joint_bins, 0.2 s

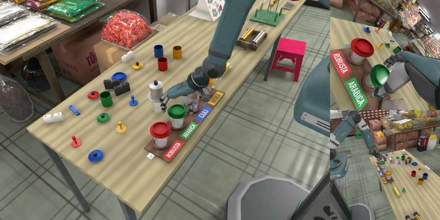R joints -27 47 121 -26 0, 498 243 92, 1 1 -100, 89 46 2, 86, tips 15 -4 124, 24 97 125, 6 97 126. Torso joints 771. Base. Camera 65 754 775, 49 -50 -71, -75 -66 -5

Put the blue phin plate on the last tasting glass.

128 125 129 130 128 228 128 128 128 128 128 128 128 128 128 128 128 128 128
